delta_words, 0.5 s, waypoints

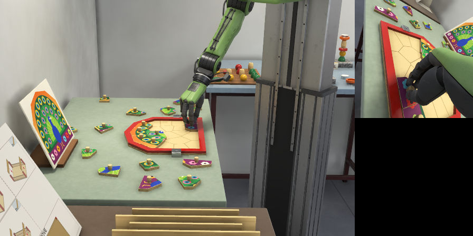R 58 586 1607, -6 100 0, -60 -4 -80, 10, tips 15 32 124, 24 56 125, 6 58 125, -11 43 57. Base. Camera 1404, 0 34 94, 100 -1 0

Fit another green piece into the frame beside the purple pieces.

R left 13 up 25 near 28 tipaway 0 open 25t500490500i500516500m500514500r501498508 B500500500
